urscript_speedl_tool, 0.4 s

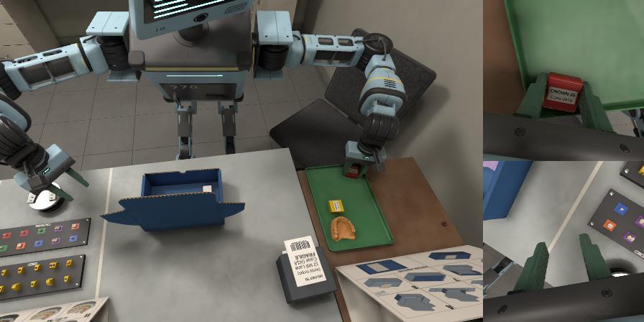R -413 650 315, 29 95 -8, -61 12 -78, 40. L 402 769 451, -3 99 -13, -98 0 19, 39. Base. Camera 1607, 3 84 54, 100 -4 0

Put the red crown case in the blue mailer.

speedl(in_tool([0.000, 0.000, 0.000, 0.00, 0.00, 0.00]), a=5) # right
rq_move(162) # right
speedl(in_tool([0.025, 0.024, -0.115, 0.00, 0.00, -0.01]), a=5) # left
rq_move(218) # left
set_base([0.000, 0.000, 0.000])
